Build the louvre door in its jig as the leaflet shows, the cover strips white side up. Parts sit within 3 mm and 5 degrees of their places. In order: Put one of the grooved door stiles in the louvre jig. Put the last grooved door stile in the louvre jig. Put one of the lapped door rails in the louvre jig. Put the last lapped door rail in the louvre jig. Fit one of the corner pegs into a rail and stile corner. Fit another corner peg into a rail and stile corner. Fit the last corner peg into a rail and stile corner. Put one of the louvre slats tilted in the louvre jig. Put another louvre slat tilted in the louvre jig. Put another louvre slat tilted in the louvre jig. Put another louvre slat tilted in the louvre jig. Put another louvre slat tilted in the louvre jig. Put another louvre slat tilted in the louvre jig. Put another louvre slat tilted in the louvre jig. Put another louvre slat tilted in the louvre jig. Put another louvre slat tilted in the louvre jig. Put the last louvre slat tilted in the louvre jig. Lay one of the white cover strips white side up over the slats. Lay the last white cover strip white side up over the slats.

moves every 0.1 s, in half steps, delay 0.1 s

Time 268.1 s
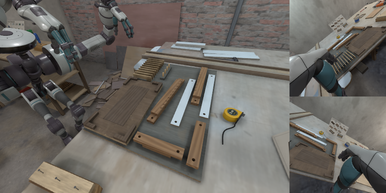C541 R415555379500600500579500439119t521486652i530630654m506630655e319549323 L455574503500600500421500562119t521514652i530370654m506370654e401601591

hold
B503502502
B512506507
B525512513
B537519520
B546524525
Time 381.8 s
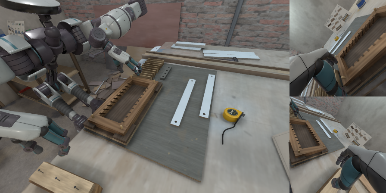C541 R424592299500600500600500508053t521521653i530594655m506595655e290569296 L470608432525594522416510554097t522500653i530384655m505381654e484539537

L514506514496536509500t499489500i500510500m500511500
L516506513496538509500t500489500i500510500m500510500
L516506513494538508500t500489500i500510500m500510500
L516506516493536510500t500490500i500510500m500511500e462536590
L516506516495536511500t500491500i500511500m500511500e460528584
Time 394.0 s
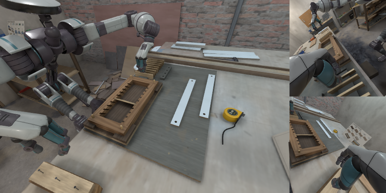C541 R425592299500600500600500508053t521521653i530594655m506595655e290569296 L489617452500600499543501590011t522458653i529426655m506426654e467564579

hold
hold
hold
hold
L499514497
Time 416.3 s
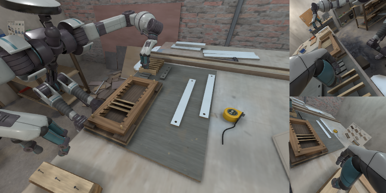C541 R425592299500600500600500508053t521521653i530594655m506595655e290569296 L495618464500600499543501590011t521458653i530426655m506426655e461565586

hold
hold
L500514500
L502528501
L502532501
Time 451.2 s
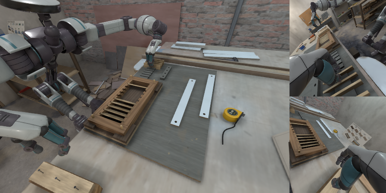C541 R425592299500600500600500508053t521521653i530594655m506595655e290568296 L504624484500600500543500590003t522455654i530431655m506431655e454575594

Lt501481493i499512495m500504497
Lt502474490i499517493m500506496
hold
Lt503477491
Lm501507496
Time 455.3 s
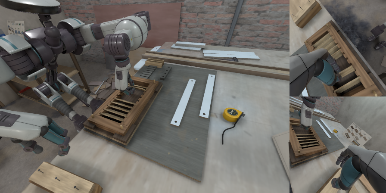C541 R425592299500600500600500508053t521521653i530594655m506595655e290569296 L474613397532577556530436571000t522452653i530432655m506431654e491556493

L496504507502500501500
L501506506505496503500
L508512506507492507500
L512522511508494506500
L512528518506496502500
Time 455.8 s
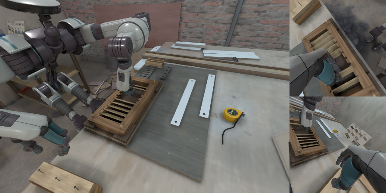C541 R425592299500600500600500508053t521521653i530594655m506595655e290569296 L475616399527575560530434569000t522452653i531432655m506431654e491558492

L512528522
L510526521t503483494i499513495m500506497
L507516514t501494498i499504498m500502499
Lt500501500i500499500m500499500e500494507
L500500500
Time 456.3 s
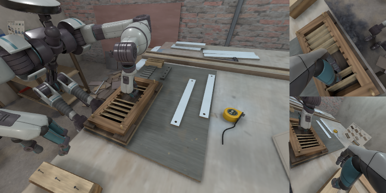C541 R425592299500600500600500508053t521521653i530594655m506595655e290569296 L477621404526574562529433568003t522453653i530431655m506430654e492560496

L498500499t500501500
Lt500501500i500500499m500499500
Lt500503500i500497500m500497500
Lt501504500i500496500m500496500
Lt501503500m500498500
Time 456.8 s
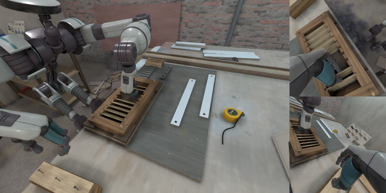C541 R425592299500600500600500508053t521521653i530594655m506595655e290569296 L477621404526574561529433568009t522457653i531428655m506427654e492560496

Lt500501500i500497500
Li500499500
hold
Li499500500
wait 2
L494480484
L489460473
L495450497493502503500
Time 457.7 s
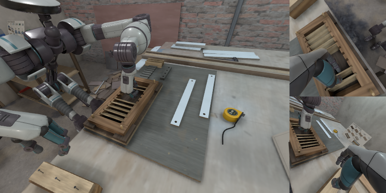C541 R425592299500600500600500508053t521521653i530594655m506595655e290569296 L476618402526574561529433568012t522458653i530426655m506426654e492558493

L509454537486502507500
L526470575480500508500e504502616
L535488598479500510500e499514639
L539496603481500511500e491526643
L538498602482500509500e481530639
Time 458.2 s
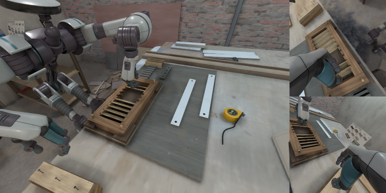C541 R425592299500600500600500508053t521521653i530594655m506595655e290569296 L481611416522584549534446577012t522458653i530426655m506426654e491560523

L536498601482500509500e473530638
L538498602481500511500e463526634
L539498603481500511500e456526627
L538496602482502509500e449522622
L536500601482502509500e444518612
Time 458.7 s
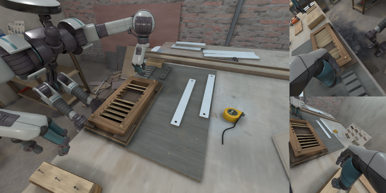C541 R425592299500600500600500508053t521521653i530594655m506595655e290569296 L490611443515594532539465585012t522458653i530426655m506426654e480567559

L537498599481500511500
L538498602481500511500
L538498602482500509500
L538500602482500509500
L537502599482500509500e435502572
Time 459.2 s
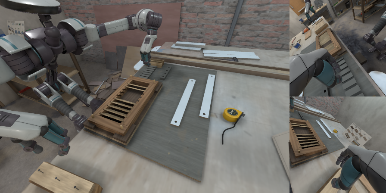C541 R425592299500600500600500508053t521521653i530594655m506595655e290569296 L500610470507599513542485590012t522458653i530426655m506426654e463572585

L535510595482502509500
L531520583486502507500
L519534554492500504500
L510538521498500503500
L502526504
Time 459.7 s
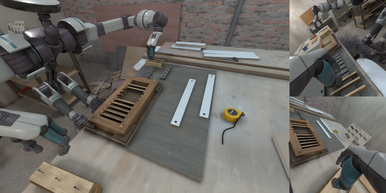C541 R425592299500600500600500508053t521521653i530594655m506595655e290568296 L507615490500600499543500590012t522458653i530426655m506426654e452573596

hold
hold
hold
hold
hold
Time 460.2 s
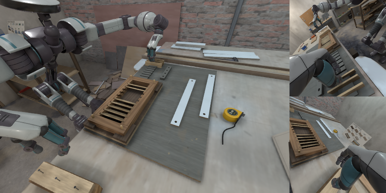C541 R425592299500600500600500508053t521521653i530594655m506595655e290568296 L507617490500600500543500590012t522458653i530426655m506426654e452573596

L501516498
L500530500
L502534501
L502526501
L500514500498498499500
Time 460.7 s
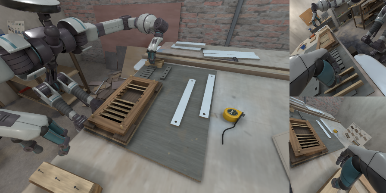C541 R425592299500600500600500508053t521521653i530594655m506595655e290568296 L507623490500600500543500590011t522457653i530426655m506426654e452575596

hold
L499502502500500500500t499502500
Lt500500501i500503499m500501500
Lt500497501i500506500m500505500
hold
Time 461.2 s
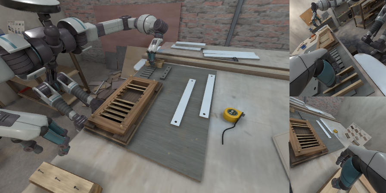C541 R425592299500600500600500508053t521521653i530594655m506595655e290568296 L507624490500600500543500590007t521456653i530428655m506428654e451575596

Lt500495500i500505500m500505500
Lt500499499i500501499m500502500
Lt501490497i500506498m500502499
Lt502482493i500511495m500505497
Lt503475491i499516494m500507496
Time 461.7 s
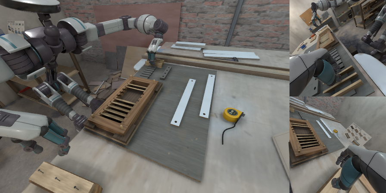C541 R425592299500600500600500508053t521521653i530594655m506595655e290568296 L507624490500600500543500590001t522453653i530431655m506431654e451575596

Lt502477491
L500494500
L500472500
L499444497
L494422484504500498500
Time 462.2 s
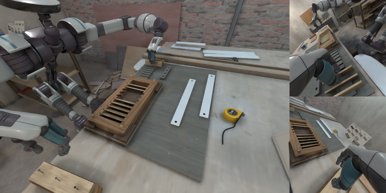C541 R425592299500600500600500508053t521521653i530594655m506595655e290568296 L507618490500600500543500590000t521452653i529431655m505431654e451574596

L487414462505500496500
L477434434509500494500e539484463
L469460414514500493500e553482446
L463482401517502492500
L462494398517502489500
